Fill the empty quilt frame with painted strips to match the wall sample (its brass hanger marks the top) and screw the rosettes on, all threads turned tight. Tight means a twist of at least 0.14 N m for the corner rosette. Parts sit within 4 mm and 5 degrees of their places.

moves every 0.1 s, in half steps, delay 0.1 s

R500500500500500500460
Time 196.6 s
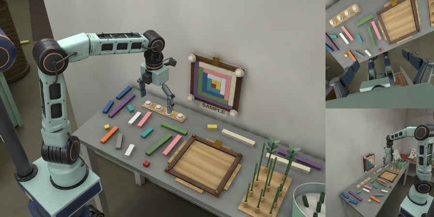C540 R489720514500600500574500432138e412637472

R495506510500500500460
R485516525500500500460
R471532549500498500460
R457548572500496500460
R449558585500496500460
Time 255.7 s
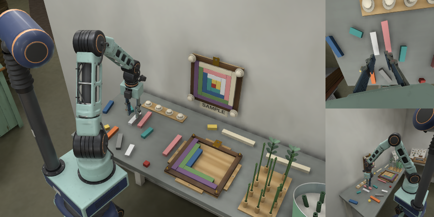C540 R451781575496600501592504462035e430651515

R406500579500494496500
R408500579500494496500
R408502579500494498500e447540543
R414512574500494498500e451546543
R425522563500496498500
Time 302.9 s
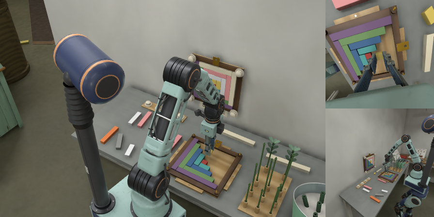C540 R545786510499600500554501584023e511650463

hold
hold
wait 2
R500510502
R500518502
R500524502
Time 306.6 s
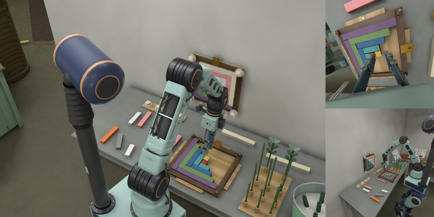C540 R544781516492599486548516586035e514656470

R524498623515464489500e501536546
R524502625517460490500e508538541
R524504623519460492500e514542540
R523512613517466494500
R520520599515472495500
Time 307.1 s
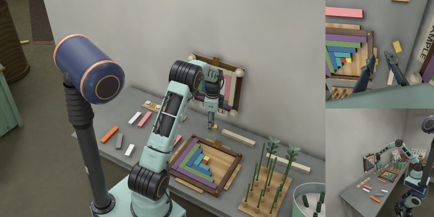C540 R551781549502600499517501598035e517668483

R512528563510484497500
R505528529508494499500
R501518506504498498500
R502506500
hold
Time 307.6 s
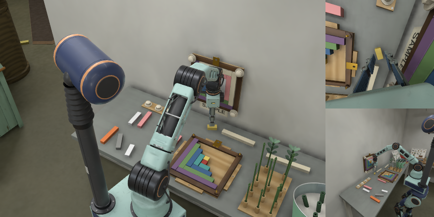C540 R553787561504600505507495600035e519674487

R502502500
hold
hold
hold
R502512498
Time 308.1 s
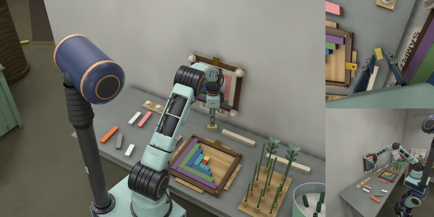C540 R553787561504600505507495600035e520674487

R506526499498500502500
R506532499
R504530500498500502500
R500520500
R500512500500500500479
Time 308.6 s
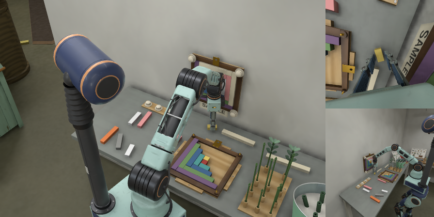C540 R554794561502600503507497600035e522678489

R500506500
hold
hold
hold
hold
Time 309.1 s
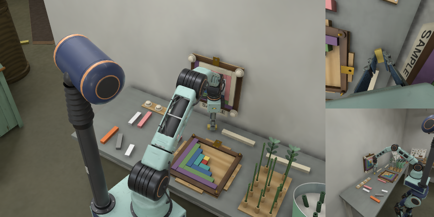C540 R554795561503600503507496600023e522679490

R500496498
R500478498
R500458496500504500500
R498434478500530500500
R497424453500558502500
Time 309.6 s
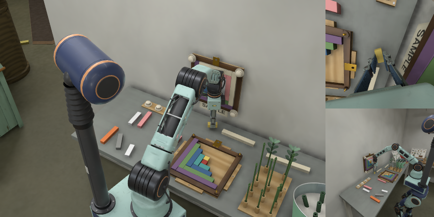C540 R554787559503600503516496599023e520673486

R495442431500572502500
R494472417498576502500
R494492417498578502500
R494498419498580502500e464464474
R496502421498580502500
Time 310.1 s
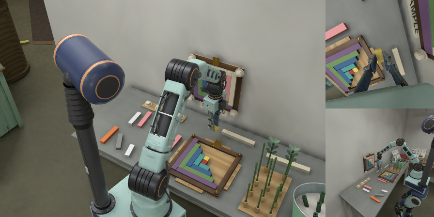C540 R553778538503600501578496563023e511658476

R496500423498580500500
R496500421498580500500
R494502421500580502500
R494502417500580502500
R495504413498578502500
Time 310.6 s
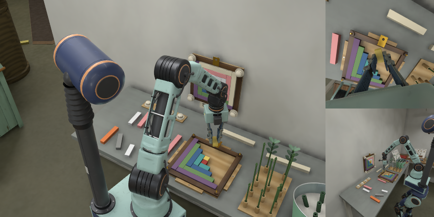C540 R551779516503600499600497492023e504651468

R493514411498572502500
R494524419498564500500
R497528447498542500500
R498528478500518500500
R501518494500506500500
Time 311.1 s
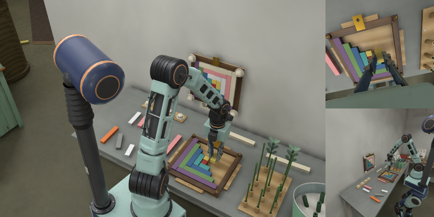C540 R550785499501600497584498446023e503648465

R500508500
hold
hold
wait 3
R500508498498498500500
R498516498
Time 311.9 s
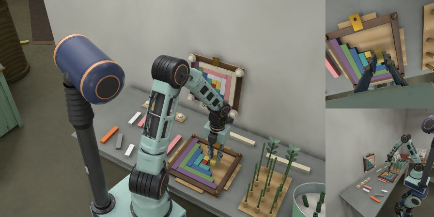C540 R550786499501600497584498446023e503649466

R498522500
R500524500
R500522498
R498518496
R498512498e499506510
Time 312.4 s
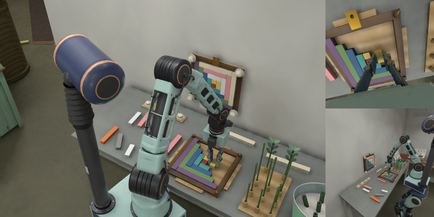C540 R550792498501600497584497446023e506652469

R500506500500500500510
R500502500500500500508
hold
R500500500
R500500500502500502500
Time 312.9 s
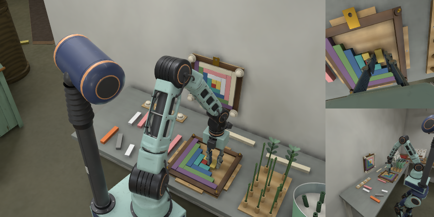C540 R550793498501600497584497446031e505652470

R502494498511500515500
R504486496520502526500
R502488498518502524500
R494494503512500517500
R483498512
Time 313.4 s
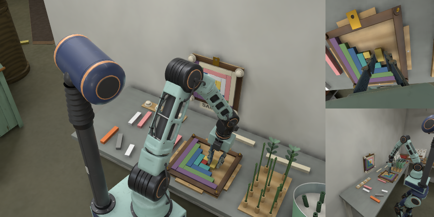C540 R550791498486599508583516446031e516651462

R477500514
R477500512
R485500507
R498498500
R504496496
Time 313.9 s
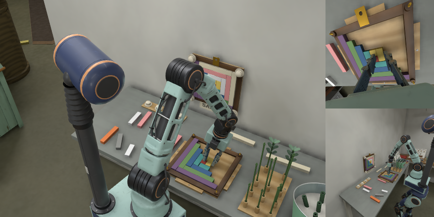C540 R545791500484598510583519447031e514651463

R504486496
R504478498
R502482500
R500494500
hold
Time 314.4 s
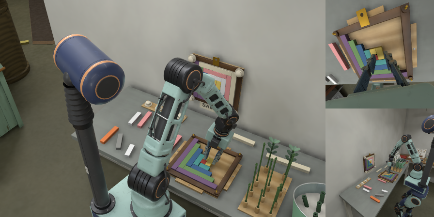C540 R546787500484598510583519447031e513649461

hold
R494482501500500500504
R479466506
R438468514500496498500
R401480522498494496500
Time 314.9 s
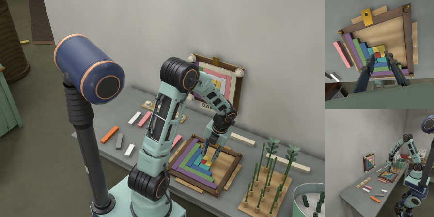C540 R540782501484598510583518448035e507646457

R383490528496492496500
R381496528496492496500
R381500528497490494500
R381500528497488494500
R376500530497488494500
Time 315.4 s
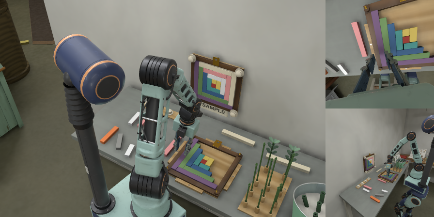C540 R507781509490599505588511455035e491642455

R380500530497490494500
R381500528499490494500
R379500528499490494500e444506513
R379500528498490496500e442510518
R383502528498490496500
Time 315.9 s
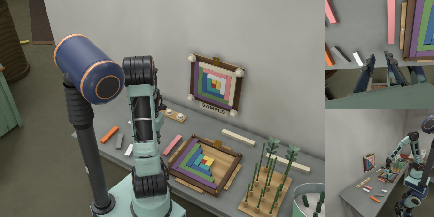C540 R473781518497600502593504464035e476643459

R391510527498492496500
R403518524498494496500
R438524516
R473526505
R494518501
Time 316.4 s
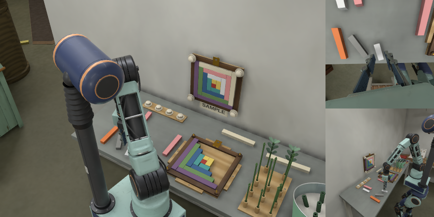C540 R453786523501600500595499468035e465649466

hold
hold
hold
R502500500500498500500
hold
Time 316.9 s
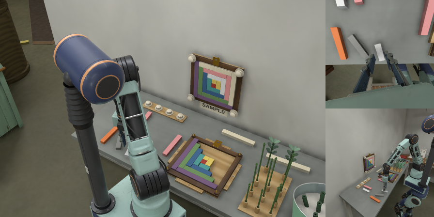C540 R453787523500600500595500468035e465649467

hold
R500514500
R502528500
R502534502
R502530502500498502500
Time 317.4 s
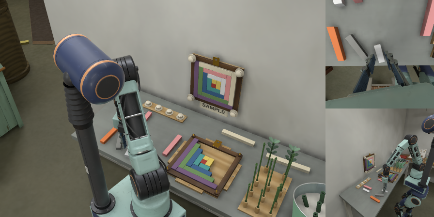C540 R453792523500600500595500469035e464651470

R500522500
R500514498500500500479
R500506500
hold
hold
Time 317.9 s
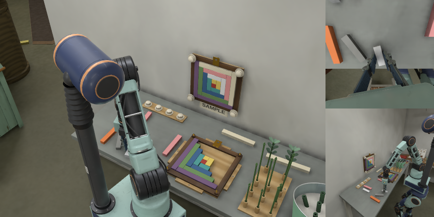C540 R453795523500600500595500469023e464653473

hold
hold
R500496500
R500480500
R504458498500498500500
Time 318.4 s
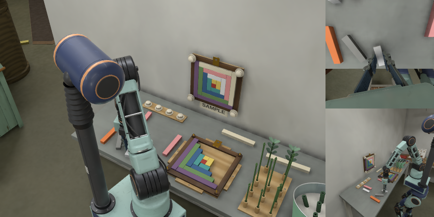C540 R453793523500600500595501469023e465652471

R524436496500488500500
R553424495500476500500
R583444494500468500500
R605474492498462498500
R615494491498456498500
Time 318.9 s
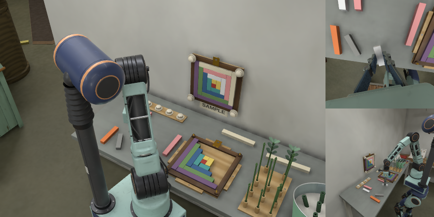C540 R470779522499600501600501492023e476644461

R617500492498452498500
R619500492500450498500
R619500492500448498500
R617500492500448498500
R617500492500448498500
